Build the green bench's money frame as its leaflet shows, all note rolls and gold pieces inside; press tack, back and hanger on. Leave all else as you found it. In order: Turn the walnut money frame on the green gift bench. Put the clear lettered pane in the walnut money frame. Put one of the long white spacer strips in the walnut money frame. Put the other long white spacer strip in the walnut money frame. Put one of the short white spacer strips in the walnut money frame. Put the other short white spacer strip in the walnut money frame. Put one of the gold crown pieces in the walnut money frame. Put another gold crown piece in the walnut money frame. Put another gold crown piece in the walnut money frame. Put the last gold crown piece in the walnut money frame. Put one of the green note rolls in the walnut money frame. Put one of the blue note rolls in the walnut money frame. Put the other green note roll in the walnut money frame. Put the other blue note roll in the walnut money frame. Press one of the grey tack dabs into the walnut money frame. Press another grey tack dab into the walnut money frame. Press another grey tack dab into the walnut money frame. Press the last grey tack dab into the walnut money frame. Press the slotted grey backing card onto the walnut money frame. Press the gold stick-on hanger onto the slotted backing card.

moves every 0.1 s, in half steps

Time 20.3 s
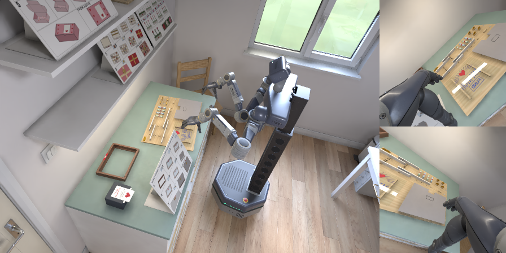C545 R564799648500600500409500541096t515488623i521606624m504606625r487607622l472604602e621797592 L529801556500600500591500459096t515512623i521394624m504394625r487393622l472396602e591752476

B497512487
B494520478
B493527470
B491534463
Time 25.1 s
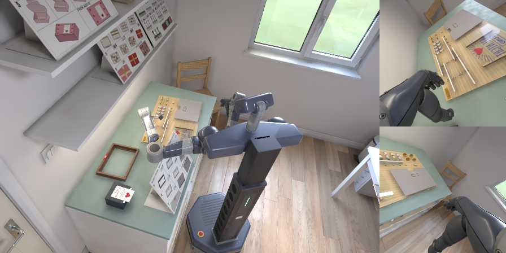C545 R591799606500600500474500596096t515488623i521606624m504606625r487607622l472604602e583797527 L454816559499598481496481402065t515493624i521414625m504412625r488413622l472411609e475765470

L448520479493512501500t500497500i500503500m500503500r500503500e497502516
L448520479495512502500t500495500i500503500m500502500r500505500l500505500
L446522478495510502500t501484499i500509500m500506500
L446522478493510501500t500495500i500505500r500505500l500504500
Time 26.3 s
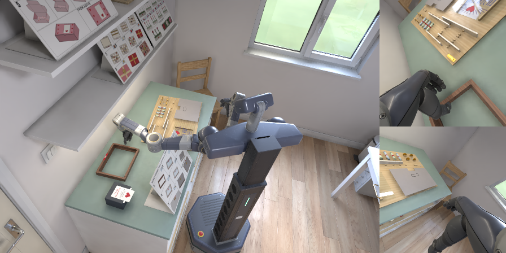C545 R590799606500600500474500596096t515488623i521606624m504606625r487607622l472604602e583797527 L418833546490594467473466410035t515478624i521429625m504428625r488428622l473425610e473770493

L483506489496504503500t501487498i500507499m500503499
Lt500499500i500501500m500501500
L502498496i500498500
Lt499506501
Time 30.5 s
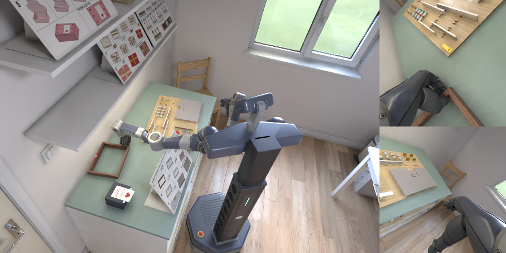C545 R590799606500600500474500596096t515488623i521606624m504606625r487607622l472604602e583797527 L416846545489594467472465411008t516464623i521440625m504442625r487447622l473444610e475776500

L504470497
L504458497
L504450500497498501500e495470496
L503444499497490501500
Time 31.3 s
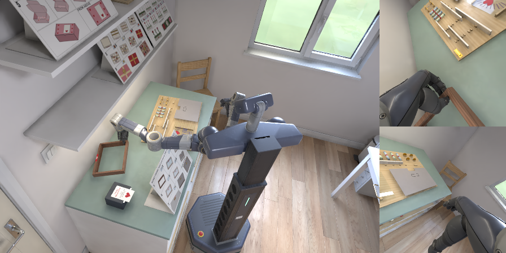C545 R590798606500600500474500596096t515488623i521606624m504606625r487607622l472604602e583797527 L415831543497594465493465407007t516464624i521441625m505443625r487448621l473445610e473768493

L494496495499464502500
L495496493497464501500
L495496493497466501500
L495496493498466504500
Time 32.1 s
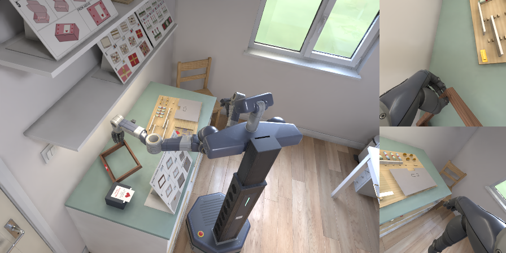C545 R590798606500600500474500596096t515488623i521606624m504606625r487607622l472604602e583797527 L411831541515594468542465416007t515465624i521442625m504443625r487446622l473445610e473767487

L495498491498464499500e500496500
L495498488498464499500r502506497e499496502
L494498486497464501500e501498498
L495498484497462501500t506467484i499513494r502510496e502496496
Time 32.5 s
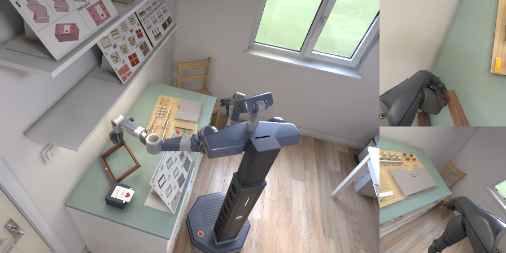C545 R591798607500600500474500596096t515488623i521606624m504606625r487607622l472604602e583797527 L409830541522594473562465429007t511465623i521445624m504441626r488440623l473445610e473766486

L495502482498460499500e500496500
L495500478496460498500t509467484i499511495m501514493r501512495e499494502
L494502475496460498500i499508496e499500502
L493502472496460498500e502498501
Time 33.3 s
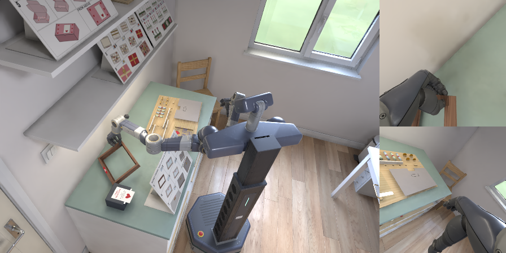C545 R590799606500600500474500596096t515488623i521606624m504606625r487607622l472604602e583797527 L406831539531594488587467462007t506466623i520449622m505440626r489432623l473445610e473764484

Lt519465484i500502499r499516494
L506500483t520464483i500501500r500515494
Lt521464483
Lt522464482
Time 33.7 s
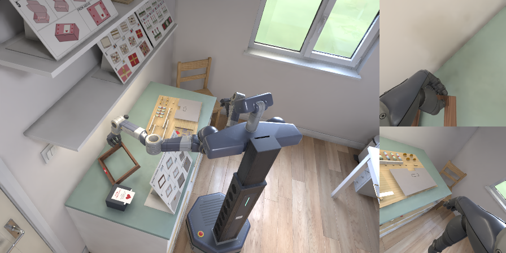C545 R590799606500600500474500596096t515488623i521606624m504606625r487607622l472604602e583797527 L406831538531594488587467463007t506467623i520449623m505439626r489432622l473445610e473764484

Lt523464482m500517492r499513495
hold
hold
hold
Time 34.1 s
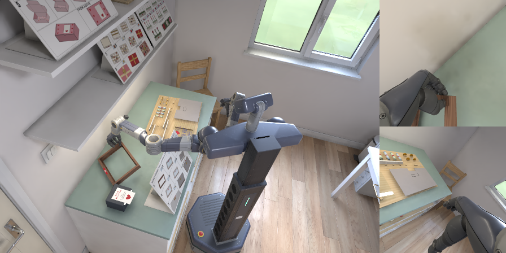C545 R590799606500600500474500596096t515488623i521606624m504606625r487607622l472604602e583797527 L406831538531594488587466464008t507467623i520449623m505439626r489432622l473445610e473764484

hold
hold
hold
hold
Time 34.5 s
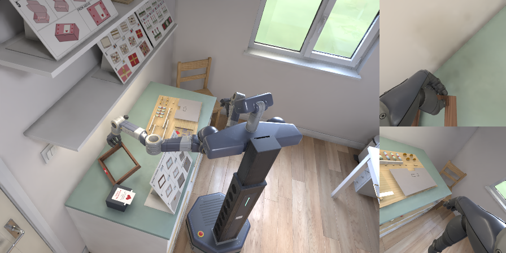C545 R590799606500600500474500596096t515488623i521606624m504606625r487607622l472604602e583797527 L406831538532594488587466464008t507467624i520449623m505439626r489432622l473445610e473764484

Lt523463481i501500500m499518491r498512496
L505504494
L508518493
L510534489493492496500
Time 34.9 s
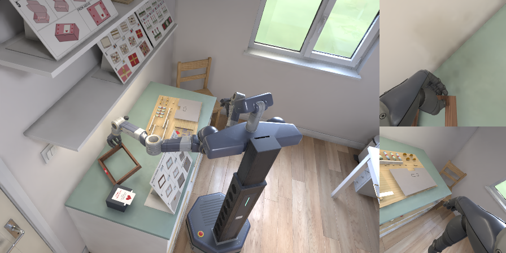C545 R590799606500600500474500596096t515488623i521606624m504606625r487607622l472604602e583797527 L406834538531594488587467463009t508467624i521449623m502438627r487432621l473445610e473766484

L509546487i499500500m503517493r500510496
L510550485494490495500
L508542484m503520491r500510497
L508532488i500503499m501521490r499510497l498499500
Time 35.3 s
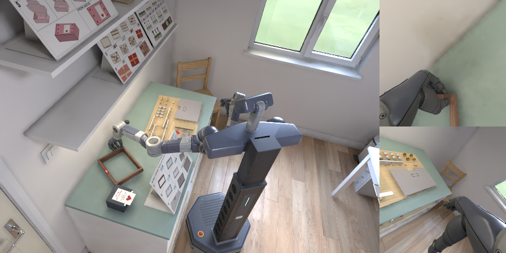C545 R591799606500600500474500596096t515488623i521606624m504606625r487607622l472604602e583797527 L407842538531594487587466464012t516468625i520445624m504436628r488429621l475446609e473770485

L508526488
L507520490t514468485i500501499m501519491r498503499l496497501
L506514487t512473488i500498500m502517492r499502500l498496501
L505514489498492495500t507484495i500499500m501510496r500501500l499498501
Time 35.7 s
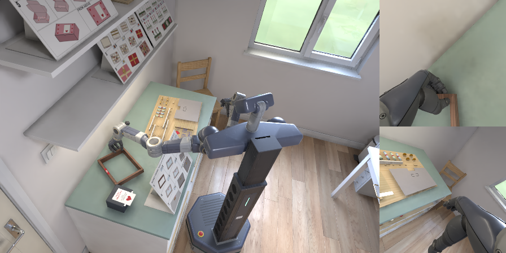C545 R591798606500600500474500596096t515488623i521606624m504606625r487607622l472604602e583797527 L407844537531594487587466465013t517468624i521444624m505435627r487428621l473447608e473772485

Lt500499500i500501500m499501500r500502500l501500500
Lt499503500i500499500m499498500r500499500l500498500
hold
Lm499498500l500497501
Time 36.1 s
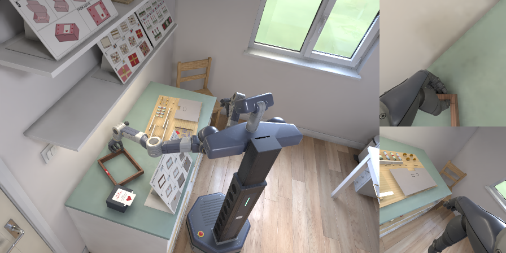C545 R590799606500600500474500596096t515488623i521606624m504606625r487607622l472604602e583797527 L407845537533594487588465468018t516471625i521443624m504433627r487426621l474449607e473772486

Lt500502500i500498500m499498500r500499500l500494501
Lt500504499i500494500m499497499r500495500l499484502
Lt500503500i500493501m500499498r500494500l500481502
Lt500501500i500494501m501501498r500495501l501480502
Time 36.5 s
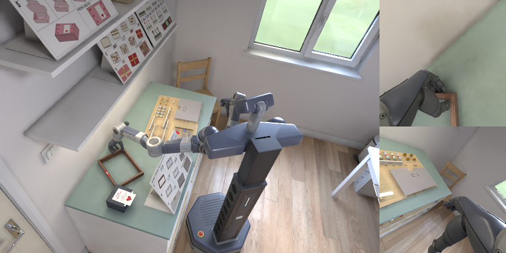C545 R591798606500600500474500596096t515488623i521606624m504606625r487607622l472604602e583797527 L407845536533594487588465469026t515474624i521437625m503428626r487420621l473445607e473772486

Lm501504498r500497501l501481502
L504508500t500497499m501504498r500506501l500489503
Lt501492499i500502500m500505499r500516500l499493503
Lt501488498i500505499m500506499r500517500
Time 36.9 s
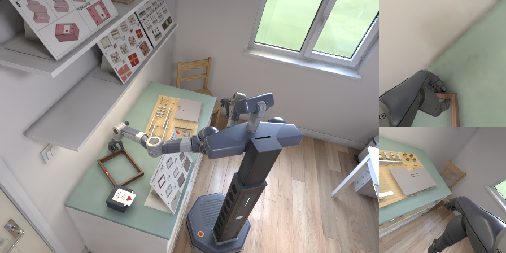C545 R591799606500600500474500596096t515488623i521606624m504606625r487607622l472604602e583797527 L407845536532594487588465469021t515470624i521436625m504431625r487423623l472444607e473772486

Lt501487496i500507498r500504499l500493502
Lt501491497i500504499m500503499r501506498
Lt502495498i500500501m500503499l501493502
Lt502498500i500498501r500502499
Lt502499501i500497501m500503500
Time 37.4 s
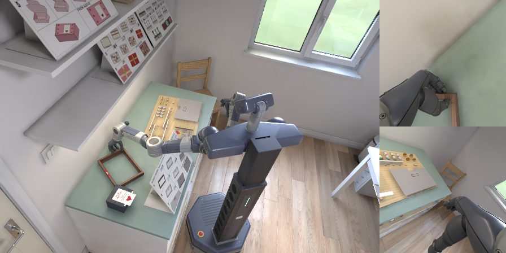C545 R591799606500600500474500596096t515488623i521606624m504606625r487607622l472604602e583797527 L407845536532594487588465468019t515469624i521439625m504431625r487423622l472444607e473772486

Lt502500500
Lm500502500r500501500
Lt501500500i500498500
Lt501500500
L507502499i500499500m500501500r500501500l500496501
L507486499t500499500i500501500m500501500r500501500l500499500e496488505
L505468498t500501500i500499500m500498500r500499500l500499500
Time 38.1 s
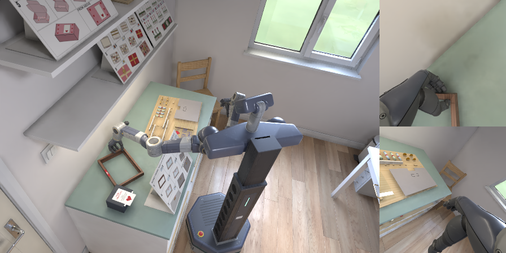C545 R590799606500600500474500596096t515488623i521606624m504606625r487607622l472604602e583797527 L407844536533593487588464468021t515470624i521437625m504431626r488423622l472443608e473771486

L505450498501502498500t500503500i500498500m500497500r500497500l500498500
L509446495501508498500t500501500i500499500m500499500r500499500l500499500
L514448494500520500500t500504500i500495500m500497500r500497500l500494501
L516454490502530501500t500504500i500495500m500500499r500500499l499489502
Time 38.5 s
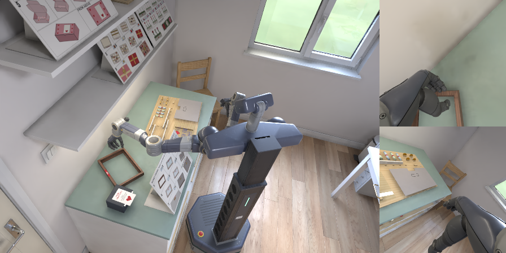C545 R591798606500600500474500596096t515488623i521606624m504606625r487607622l472604602e583797527 L408833536533593485585464462025t515472624i521435625m504429626r488421622l472441608e473766482

L519458489502536501500r500502500l500488502
L517462488502538501500r500505500l500491501
Re500498500 L520468487502536501500t500501500i500499500m500501500r500506500l501496500e503486481
L520474487502536501500r500506500l501498500
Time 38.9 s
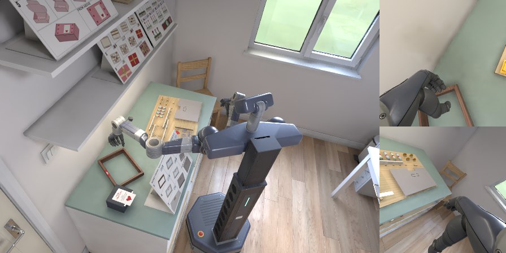C545 R591798606500600500474500596096t515488623i521606624m504606625r487607622l472604602e583797527 L412826533527594478572465440031t515476624i521430625m504429625r488425622l472428609e474763476

L520478487500536500500
L520484487500536500500
L520490487502536501500
L520494487503536499500
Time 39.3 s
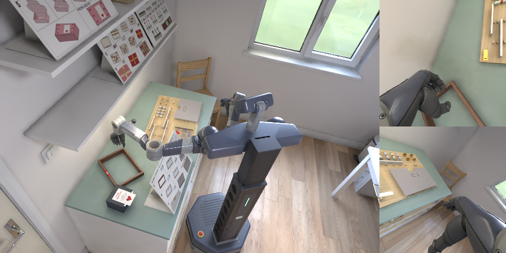C545 R591799606500600500474500596096t515488623i521606624m504606625r487607622l472604602e583797527 L415822530519594472553466422031t515476624i521430625m504430625r488429622l472427609e475762471

L520496487503536499500
L520498487502536501500e500502491
L520498487502536501500
L518496486502536501500
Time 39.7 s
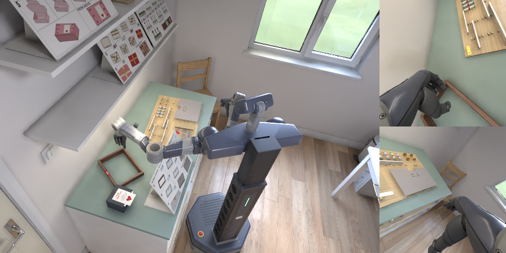C545 R591799606500600500474500596096t515488623i521606624m504606625r487607622l472604602e583797527 L418822528510594469529467410031t515476624i521430625m504430625r488429622l472427609e476763468

L520498487501536498500
L520498486501536498500
L520498486503536499500
L520498486502536501500e501500494
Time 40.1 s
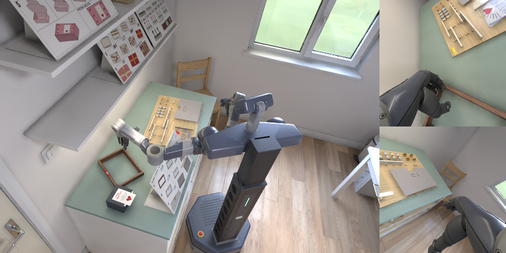C545 R590799606500600500474500596096t515488623i521606624m504606625r487607622l472604602e583797527 L422822525502595468503468405031t515476624i521430625m504430625r488429622l472427609e476765466

L520498486502536501500
L519498485503536499500
L518498486501536498500
L518498486501536498500
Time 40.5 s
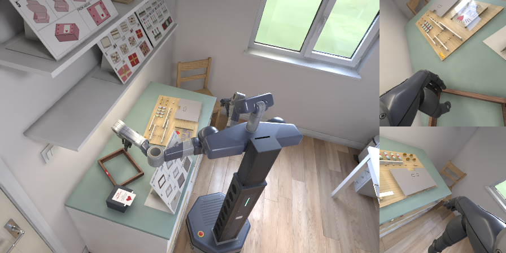C545 R591799606500600500474500596096t515488623i521606624m504606625r487607622l472604602e583797527 L425822522493595470477469408031t515476624i521430625m504430625r488429622l472427609e477766464

L520498487503536499500
L519498485503536499500
L519498485500536500500e500498500
L519498485500536500500e501494498
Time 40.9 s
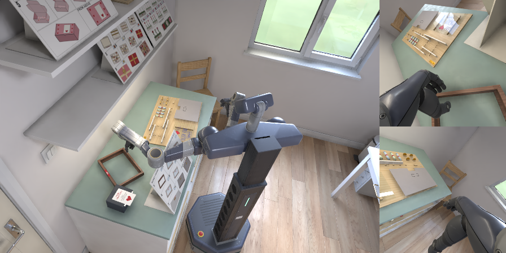C545 R591798606500600500474500596096t515488623i521606624m504606625r487607622l472604602e583797527 L429822519486596474452470417031t515476624i521430625m504430625r488429622l472427609e478767463

L519498485501536498500e500496500
L519498485501536498500
L519496485503536499500
L518498486503534499500
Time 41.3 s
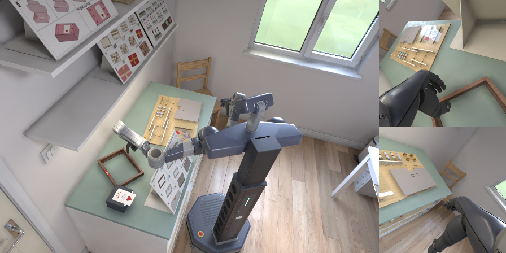C545 R591799606500600500474500596096t515488623i521606624m504606625r487607622l472604602e583797527 L432822517480596480431472434031t515476624i521430625m504430625r488429622l472427609e478766462

L514498489501528498500
L511498492500518500500
hold
hold
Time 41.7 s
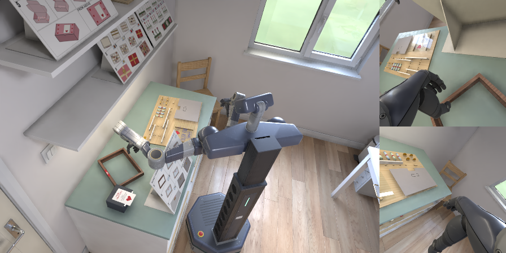C545 R591799606500600500474500596096t515488623i521606624m504606625r487607622l472604602e583797527 L434822515477596484422472444031t515476624i521430625m504430625r488429622l472427609e478767461

hold
hold
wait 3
Le498488504
Re500500500 Le498468504
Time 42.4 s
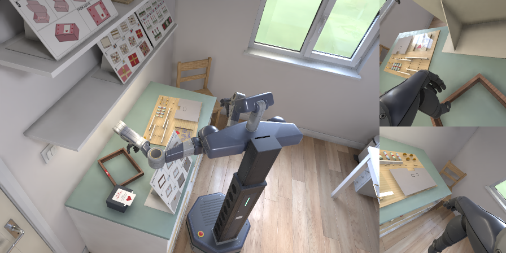C545 R590798606500600500474500596096t515488623i521606624m504606625r487607622l472604602e583796526 L434822515478596484422472444031t515476624i521430625m504430625r488429622l472427609e478766461

Re497504501 L503500499500500500500e496454507
Le498452508
Le500450509
Le498458513
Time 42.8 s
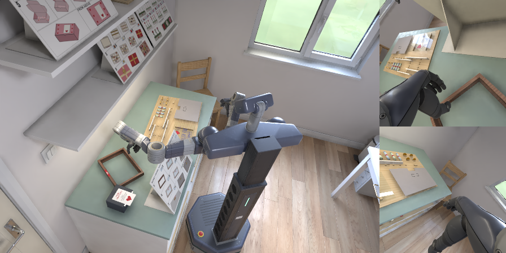C545 R590798606500600500474500596096t515488623i521606624m504606625r487607622l472604602e583797527 L434822515478596483422472444031t515476624i521430625m504430625r488429622l472427609e478755462

Le499458515
hold
hold
hold
hold
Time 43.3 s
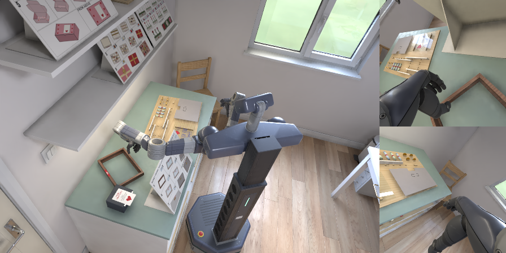C545 R591799606500600500474500596096t515488623i521606624m504606625r487607622l472604602e583797527 L434822515478596483422472444031t515476624i521430625m504430625r488429622l472427609e478750464

L501508498
L501522498500502500500e496510509
L500540500e495518511
L500548500
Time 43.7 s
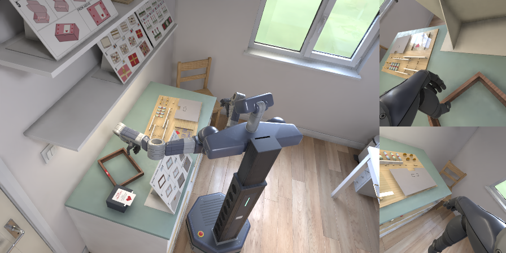C545 R591799606500600500474500596096t515488623i521606624m504606625r487607622l472604602e583797527 L433827515478596484421472445031t515476624i521430625m504430625r488429622l472427609e478752465

L501542498502502501500
L501530498
L501514498
hold
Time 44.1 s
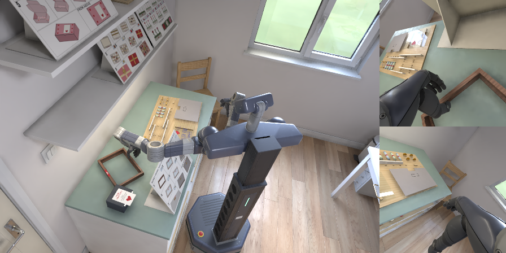C545 R590798606500600500474500596096t515488623i521606624m504606625r487607622l472604602e583797527 L433834515478596484421473445031t515476624i521430625m504430625r488429622l472427609e477756465

hold
hold
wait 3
L501514503
L502528505
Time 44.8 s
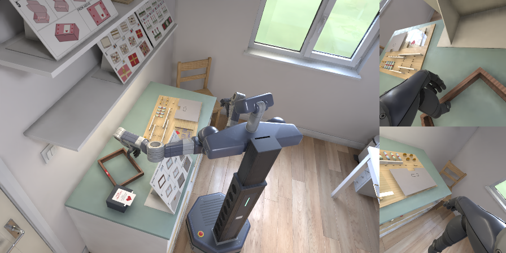C545 R591798606500600500474500596096t515488623i521606624m504606625r487607622l472604602e583797527 L433837516478596484421473445031t515476624i521430625m504430625r488429622l472427609e477757466

L502536505499500502500
L501538503e497516512
L503534499
L503528499
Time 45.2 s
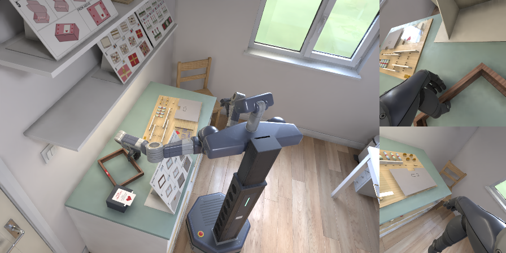C545 R591799606500600500474500596096t515488623i521606624m504606625r487607622l472604602e583796527 L433845516477596484421472445031t515476624i521430625m504430625r488429622l472427609e476761468

L503516499
hold
hold
Lt500497500i500503500m500504500r500505500l500504500
Lt500496500m500505500l500505500
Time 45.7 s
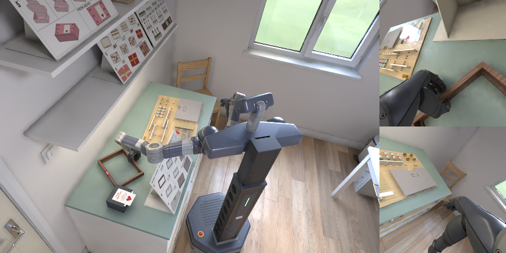C545 R591799606500600500474500596096t515488623i521606624m504606625r487607622l472604602e583797527 L433846517477596484421472445030t515476624i521431625m504430625r488430622l472428610e476763468

Li500504500m500505500r500506500l500505500
Lt500497500i500504500m500505500r500506500l500505500
Lt500497500m500505500r500506500l500506500
Lt500497500i500504500m500505500r500506500l500506500
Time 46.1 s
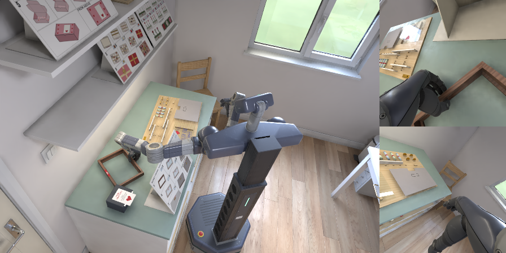C545 R591799606500600500474500596096t515488623i521606624m504606625r487607622l472604602e583797527 L433846517477596484421472445020t515471624i521436625m504437625r488438622l472435610e476763468

Lt500496500i500504500m500505500r500506500l500506500
Li500504500m500505500r500506500l500506500
Lt500496500i500504500m500505500r500506500l500506500
Lt500496500i500504500m500501499r500506500l501506500
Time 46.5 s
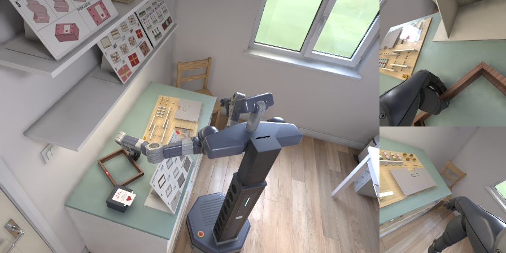C545 R591799606500600500474500596096t515488623i521606624m504606625r487607622l472604602e583797527 L433846517477596484421472445012t515468624i521440625m504442626r487445622l472443610e476763468

Lt500501500i500504500m500500499
Lr500501499
Lt501485496i500505498m500505499r500501499l500499500
Lt503471489i499511495m500508497r500501499
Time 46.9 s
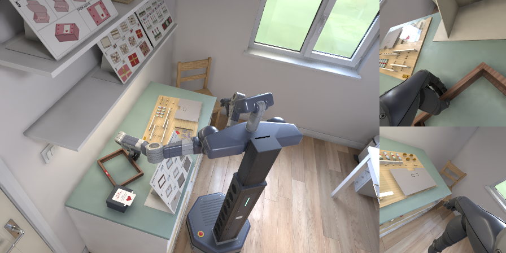C545 R591799606500600500474500596096t515488623i521606624m504606625r487607622l472604602e583797527 L432846517477596484421472445010t515469624i521443625m504443625r487447622l473447610e476763468

Lt504462482i499516492m501510495r501505498
Lt504465483r501506497
Li500517493m501510496l500501500
hold
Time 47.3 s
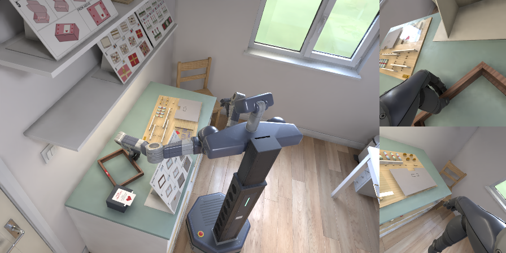C545 R590799606500600500474500596096t515488623i521606624m504606625r487607622l472604602e583797527 L433846517477596484421472446007t516466624i522443625m505444625r487447622l472446610e476763468

hold
L506490505m500511495
L510482516
L512474526
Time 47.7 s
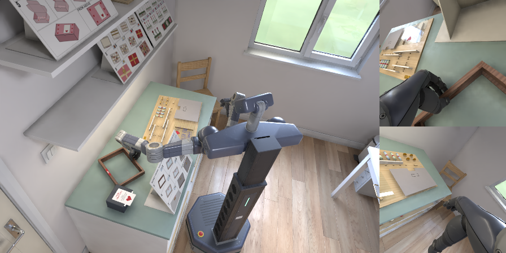C545 R590798606500600500474500596096t515488623i521606624m504606625r487607622l472604602e583797527 L434844519477596484421472445007t517466624i524443625m504445625r487448621l472446610e476762468

L515470532
L518466540
L519462543499496502500e494478522
L520456545499486502500t501465483i496517492r501503499e497468519
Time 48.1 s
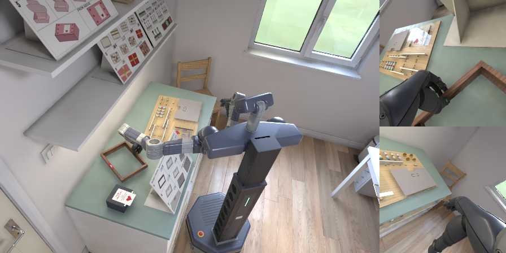C545 R590799606500600500474500596096t515488623i521606624m504606625r487607622l472604602e583797527 L437837528477596483422472443007t517466624i524443625m504445625r487448621l472446610e475758471

L517452546499476502500
L516464548500468500500
L516482548500466500500
L515494547499464502500
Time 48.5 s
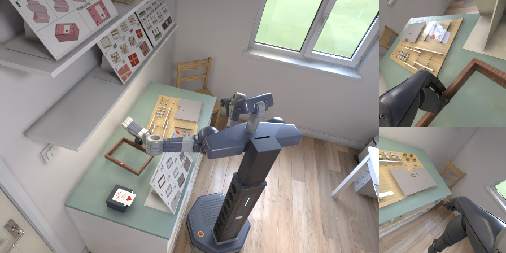C545 R591798606500600500474500596096t515488623i521606624m504606625r487607622l472604602e583797527 L440831539482596479438472427006t517465624i519442625m504445625r488450621l472446610e475754474

L515496547499464502500i501520491r500501500e497490521
L516496546499464502500e496490522
L516496546500466500500e497490523
L513498537500472500500e499492520
